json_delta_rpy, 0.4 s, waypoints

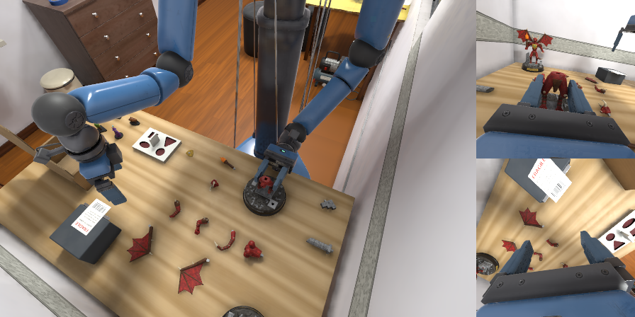R 555 -312 187, 5 -1 -100, -80 -59 -4, 94. L 417 46 86, 96 -28 8, -28 -96 -1, 48. Base. Camera 750 66 687, -54 -17 -83, -23 97 -4

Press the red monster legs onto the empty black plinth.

{"right": {"position": {"x": -0.3, "y": -0.3, "z": 0.3}}, "left": {"position": {"x": 0.0, "y": 0.0, "z": -10.0}, "rotation": {"roll": 0.0, "pitch": 0.0, "yaw": 0.2}, "grip": 0.41}, "base": {"forward": 0.1, "left": 0.2, "turn_left": 0.0}}
